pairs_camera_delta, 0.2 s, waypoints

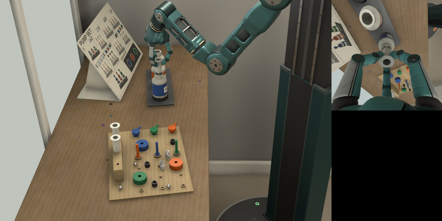R -30 -193 1920, 5 83 56, 56 44 -70, 18, tips 0 -17 152, 15 9 151, -15 9 151. Base. Camera 1094, -5 -83 -56

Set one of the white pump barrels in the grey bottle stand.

position x=+0 y=+8 z=+6 rotation rx=+0.1 ry=-0.1 rz=+0.1 grip=-15 thumb thumb_x=+0 thumb_y=+11 thumb_z=-5 index index_x=-14 index_y=-9 index_z=-8 middle middle_x=+14 middle_y=-9 middle_z=-8 | base forward=+0 left=+0 turn_left=+0.0
